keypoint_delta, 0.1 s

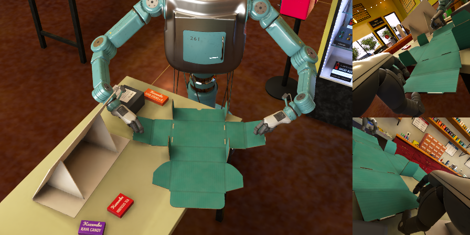R -172 1361 1279, 36 93 -9, 59 -30 -75, 28, tips 15 18 106, 16 77 108, 6 44 74. L 346 1359 1257, -43 90 -3, 76 38 53, 28, tips 16 -17 106, 16 -77 108, 6 -44 74. Base. Camera 1385, 0 71 71, 100 1 0

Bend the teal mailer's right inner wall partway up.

R505501500505499497499501503t505501499i500500500m500500500 L496501501495498497502501502t504499499i500499500m500501499 B500500500
